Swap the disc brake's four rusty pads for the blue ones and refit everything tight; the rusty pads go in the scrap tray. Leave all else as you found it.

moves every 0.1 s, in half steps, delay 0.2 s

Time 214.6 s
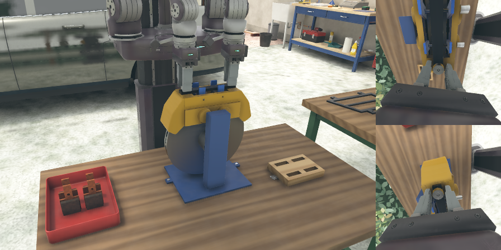C527 R496582473500600500446500584035e469467503 L534582488500600501462499593035e532467527

R499500502500390500500 L499498502500390500500
R499500502500396500500 L499498502500396500500
R499498502500434500500 L499498502500434500500
L499498502498474499500
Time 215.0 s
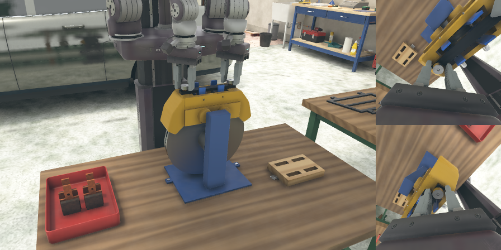C527 R496583473500600500402500518035e469468502 L534582488499600501407499536035e532467527

R499498502498496499500
hold
hold
R499498502500500500465 L499500502500502500465
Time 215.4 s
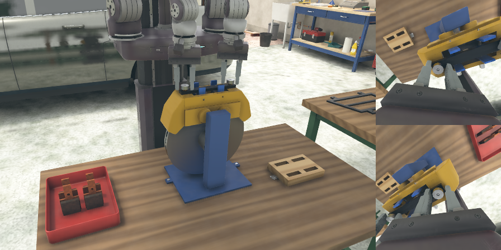C527 R496582473501600500400501498035e469467502 L534582488500600500401500516035e532467527

hold
R498498503
L496498503
R498498503500508500500 L496498503500506500500
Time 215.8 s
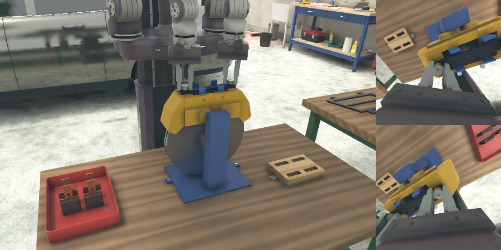C527 R496582472501600500400501498023e469467502 L534582488500600500401500517024e532467527

R498498503500546500500 L496498503500546500500
R498498503500588500500 L496498503500588500500
R498498503500608500500 L496498503500608500500
R498498503501614498500 L498498503500612500500
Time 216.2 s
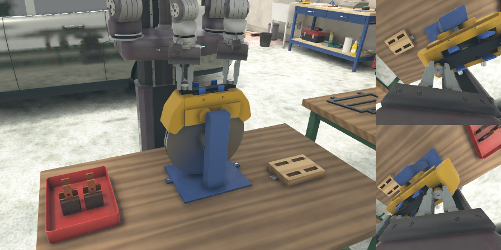C527 R496582472500600500402501520023e469467503 L534582488500600500408500538023e532467527

R498498503501614498500 L498500503501612498500
R498498503501612498500 L498500503501612498500
R498498503501614498500 L499500502501614498500
R498498503501614498500 L499500502500614500500
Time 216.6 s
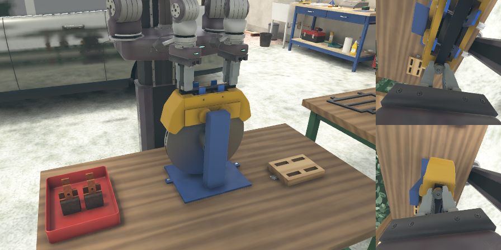C527 R496582472500600499448500586023e469467503 L533582488500600500465500594023e531467527

R498498503501614498500 L499500502500612500500
R498498503502614497500 L500500500501612498500
R498498503502612497500 L498500499501612498500
R498498503501614498500 L498500499499612497500
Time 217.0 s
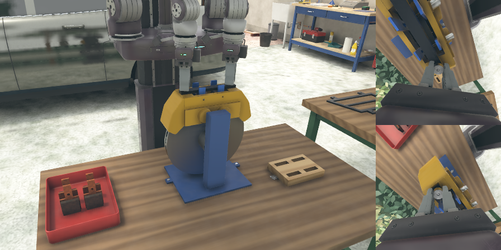C527 R496582472499600500538501592023e469467502 L534582488500600500555500584023e531467527

R498498503501614498500 L498500499498612499500
R498498503501614498500 L498500499498612499500
R498498503501614498500 L497500498498614499500
R498498503501614498500 L497500498498614499500
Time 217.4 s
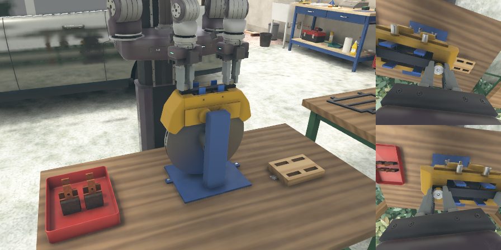C527 R496583473499600500590501544023e470467502 L534582488500600500596500527023e532467527

R498498503502614497500 L497500498499612497500
R498498503500614496500 L497500498499612497500
R498498503501614498500 L495500497498614499500
R496498503501616498500 L494500499498616499500
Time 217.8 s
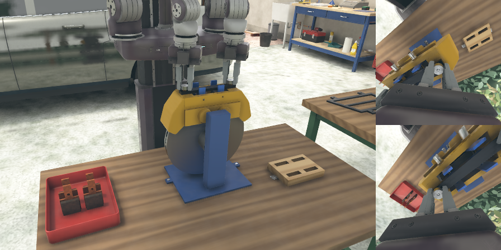C527 R496583473499600500593501464023e469467502 L534582488500600500585500448023e532467527

R497498501501620498500 L496500503498616499500
R496498503501618498500 L499500502500616500500
R498498503500618500500 L499500502501616498500
R498498503500608500500 L500498500498606499500
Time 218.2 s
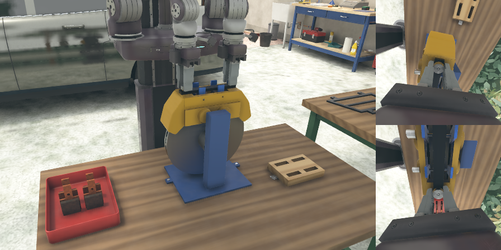C527 R496583472500600500537500407024e469467502 L533583488500600500519500402024e532467527

R498498503500570500500 L500498500498570499500
R499500502500528500500
hold
hold
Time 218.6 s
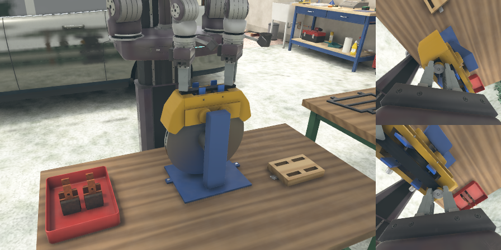C527 R496583473500600500477500403025e469467502 L533583488500600500459500409024e531467526

R499500502501544498500 L498498499500544500500
R501500503501582498500 L498498499500580500500
R499498502500564500500 L498498499497562501500
L499498497497526501500
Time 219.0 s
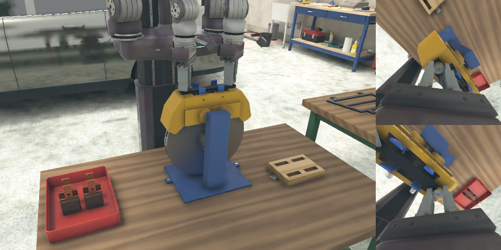C527 R496583473500600500457500410024e469467502 L533583488500600501441501419024e531467526

hold
L498498499
R499498502500504500536 L498498499498504499536
hold
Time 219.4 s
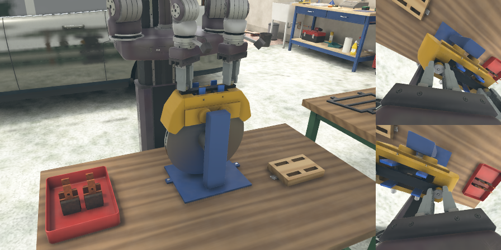C527 R496583473500600500442500419024e469467502 L534583488499600500428500430024e532467526

hold
hold
R498496503 L498496503
R498482503 L499482502
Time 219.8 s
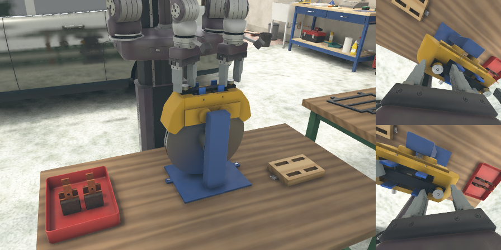C527 R496583472500600500441500420060e469467502 L533583488500600500427500432060e532467526

R499466502e495492504 L499466502e499488527
R496452503 L500450504
R494442503 L503442506
R481444501 L513444514
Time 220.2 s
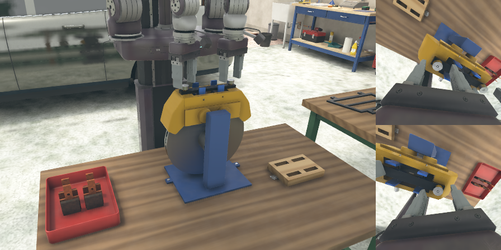C527 R496576472500600500441500420060e467464505 L533576488500600500427499432060e531464532

R469454499 L522452522
R455462495 L534462530
R446468495 L542470535
R452476496 L537478532
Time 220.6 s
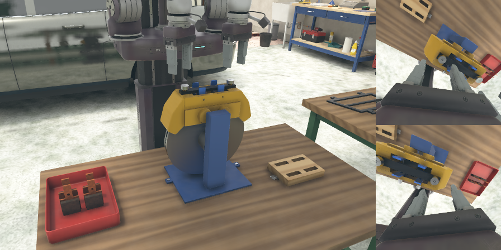C527 R490566472500600500441500420060e460458510 L538566492499600499427499432060e533459541

R466484499 L526484524
R482492499 L513492514
hold
hold
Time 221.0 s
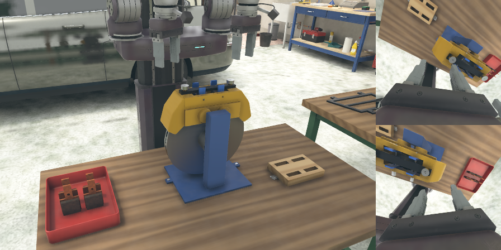C527 R483562471500600500441500420060e455456513 L544563497499600499427499432060e534457546

R499500502
hold
L499498502
hold
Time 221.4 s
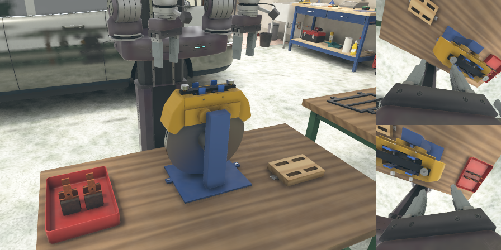C527 R483563471500600500441500420060e455456513 L544563497500600500427500432060e534457546

hold
hold
hold
hold
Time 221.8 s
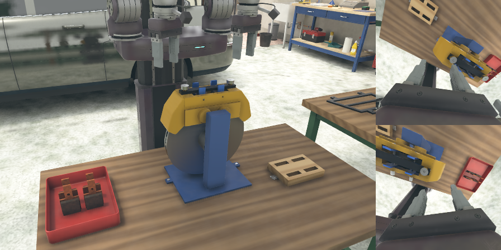C527 R483563471500600500441500420060e455456513 L544563496500600500427500432060e534457546

hold
hold
hold
hold
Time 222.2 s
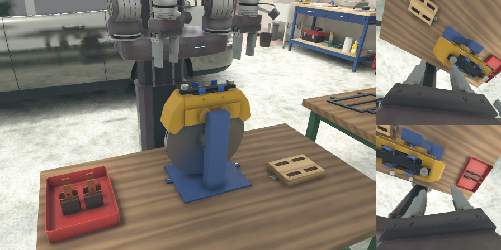C527 R483563471500600500441500420060e455456513 L544563496500600500427500432060e534457546

done
